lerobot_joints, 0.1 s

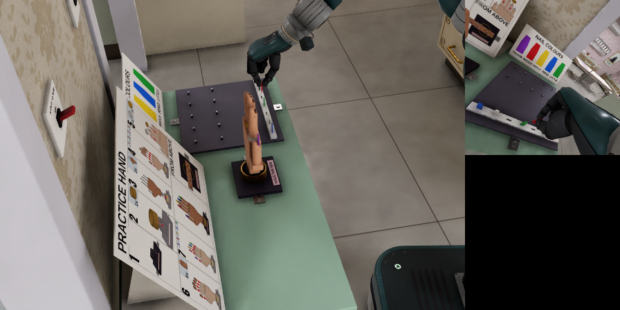R joints 107 69 -116 120 52 -54 65, 537 -236 71, 10 1 -100, 99 2 10, 0, tips 15 39 124, 17 52 125, 6 43 72, -10 41 63, -21 39 58. Torso joints 594. Base. Camera 527 902 905, 6 -72 -69, -100 -3 -6
{"j1.pos": 107.1, "j2.pos": 69.2, "j3.pos": -115.7, "j4.pos": 120.2, "j5.pos": 51.8, "j6.pos": -53.9, "j7.pos": 64.9, "grip.pos": 0, "thumb_x.pos": 15.2, "thumb_y.pos": 39.5, "thumb_z.pos": 123.7, "index_x.pos": 16.6, "index_y.pos": 51.6, "index_z.pos": 124.8, "middle_x.pos": 6.2, "middle_y.pos": 43.5, "middle_z.pos": 71.6, "ring_x.pos": -9.7, "ring_y.pos": 40.7, "ring_z.pos": 63.4, "little_x.pos": -21.0, "little_y.pos": 39.3, "little_z.pos": 57.6, "t1.pos": 594.5, "forward.pos": 0.0, "left.pos": 0.0, "turn_left.pos": 0.0}

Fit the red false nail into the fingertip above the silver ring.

{"j1.pos": 110.7, "j2.pos": 63.0, "j3.pos": -113.3, "j4.pos": 121.6, "j5.pos": 55.9, "j6.pos": -59.7, "j7.pos": 68.7, "grip.pos": 0, "thumb_x.pos": 16.1, "thumb_y.pos": 49.3, "thumb_z.pos": 120.2, "index_x.pos": 17.8, "index_y.pos": 42.5, "index_z.pos": 121.3, "middle_x.pos": 6.3, "middle_y.pos": 43.5, "middle_z.pos": 68.6, "ring_x.pos": -9.7, "ring_y.pos": 40.7, "ring_z.pos": 60.4, "little_x.pos": -20.4, "little_y.pos": 39.8, "little_z.pos": 55.8, "t1.pos": 595.3, "forward.pos": 0.1, "left.pos": 0.1, "turn_left.pos": 0.0}
